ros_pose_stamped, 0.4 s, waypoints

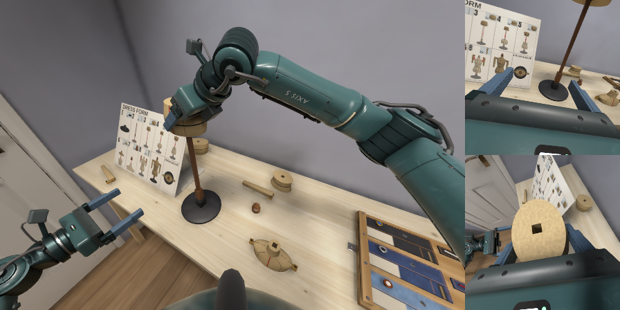R 493 117 355, 43 60 -67, 81 -59 -1, 85. L 393 291 152, 82 -57 -4, -57 -82 0, 110. Base. Camera 116 -1 526, 80 0 -60, -1 -100 0
right_pose: {position: {x: 0.4931, y: 0.1166, z: 0.3546}, orientation: {x: -0.817, y: -0.412, z: -0.358, w: 0.186}}
right_gripper: {position: 0.0849}
left_pose: {position: {x: 0.3933, y: 0.2909, z: 0.1525}, orientation: {x: 0.689, y: -0.217, z: 0.659, w: 0.209}}
left_gripper: {position: 0.1100}
base: {forward: 0.0000, left: 0.0000, turn_left: 0.000}

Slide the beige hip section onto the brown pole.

right_pose: {position: {x: 0.4922, y: 0.1167, z: 0.3168}, orientation: {x: -0.817, y: -0.412, z: -0.357, w: 0.186}}
right_gripper: {position: 0.0812}
left_pose: {position: {x: 0.3934, y: 0.2909, z: 0.1527}, orientation: {x: 0.689, y: -0.217, z: 0.659, w: 0.209}}
